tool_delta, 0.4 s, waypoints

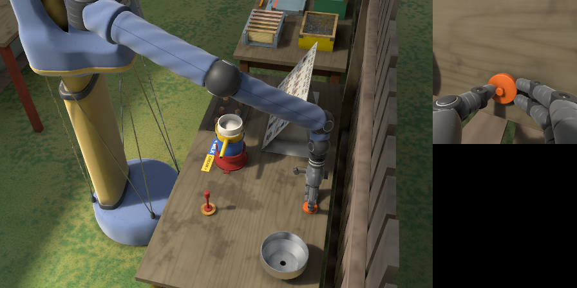R 318 1487 1146, -5 96 -27, 19 27 94, 32, tips 0 -27 177, 15 28 178, -15 27 178. Base. Camera 1507, -3 71 71, 100 4 0

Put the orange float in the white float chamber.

R501501501500500500482t500510497i500492498m500492498 B500500500
